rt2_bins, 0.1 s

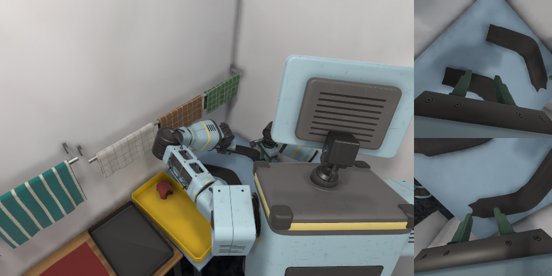R 532 -7 92, -1 -1 -100, 93 36 -2, 47. L 565 205 127, 36 -8 -93, -22 -98 0, 47. Base. Camera -334 334 1099, 72 -3 -70, -2 -100 2

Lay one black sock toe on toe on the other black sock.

0 128 128 128 128 128 128 146 128 128 128 128 128 128 145 128 128 127
